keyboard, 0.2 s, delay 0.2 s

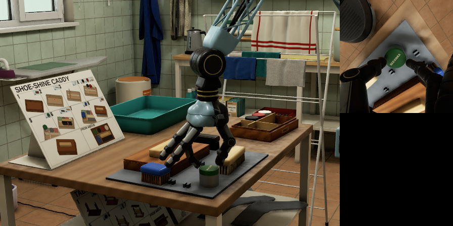R 98 464 1448, 0 100 0, -97 0 -24, 44, tips 0 -35 176, 30 122 159, 0 32 178, -30 125 157. Base. Camera 1408, 0 22 98, 100 2 0

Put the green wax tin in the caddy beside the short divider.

-
